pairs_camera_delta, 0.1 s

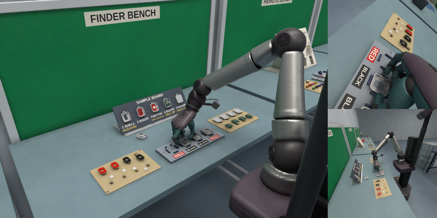R 85 137 1056, 5 91 41, -80 28 -53, 27, tips 16 18 107, 16 76 108, 6 44 74, -10 40 66, -22 39 59. Base. Camera 625, -1 -89 -46

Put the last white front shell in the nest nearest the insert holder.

position x=-29 y=-21 z=+0 rotation rx=+0.3 ry=-3.4 rz=-1.1 grip=+1 thumb thumb_x=+0 thumb_y=-1 thumb_z=+0 index index_x=+0 index_y=+0 index_z=+0 middle middle_x=+0 middle_y=+0 middle_z=+0 ring ring_x=+0 ring_y=+0 ring_z=-1 little little_x=+0 little_y=+0 little_z=+0
